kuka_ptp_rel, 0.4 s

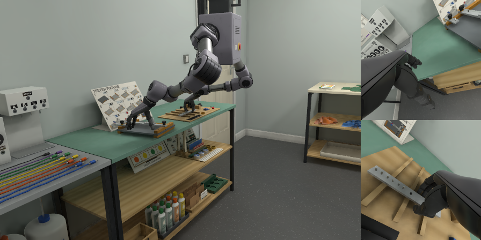R joints -28 25 112 3 -49 33, 338 -403 30, 0 -1 -100, 97 -26 1, 32, tips 15 23 124, 23 71 126, 5 70 125, -11 40 66, -27 37 59. L joints -47 62 130 7 -43 56, 320 390 133, 0 0 -100, -100 0 0, 96, tips 15 12 123, 26 -105 124, 5 -106 125, -16 -106 122, -40 -102 103. Torso joints 638. Base. Camera -370 1646 541, 35 -90 -26, -94 -35 -4

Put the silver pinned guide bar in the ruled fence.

R: PTP_REL {A1 0.09, A2 -0.35, A3 0.08, A4 -0.17, A5 -0.17, A6 -0.20}
R: GRIP(32.1)
R: SET_index({index_x 0.0, index_y -1.5, index_z 0.0})
L: PTP_REL {A1 -0.03, A2 0.06, A3 -0.01, A4 -0.04, A5 0.03, A6 0.10}
